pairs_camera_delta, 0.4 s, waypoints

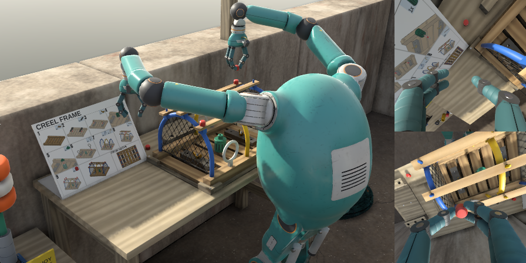R 174 -288 1923, 1 90 44, -88 21 -42, 13, tips 0 -16 145, 12 14 147, -12 15 146. L -260 -74 1764, -1 90 44, 99 6 -11, 42, tips 0 30 146, 12 -29 147, -12 -29 147. Base. Camera 955, 0 -90 -44

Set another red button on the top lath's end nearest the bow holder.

R: position x=+1 y=+0 z=+1 rotation rx=-0.6 ry=-0.1 rz=+0.0 grip=-12 thumb thumb_x=+0 thumb_y=+10 thumb_z=-4 index index_x=+0 index_y=-9 index_z=-3 middle middle_x=+0 middle_y=-8 middle_z=-3 | L: position x=+1 y=-1 z=+1 rotation rx=-0.1 ry=-0.7 rz=-0.2 thumb thumb_x=+0 thumb_y=+0 thumb_z=+0 index index_x=+0 index_y=+0 index_z=+0 middle middle_x=+0 middle_y=+0 middle_z=+0 | base forward=+7 left=+28 turn_left=-9.8
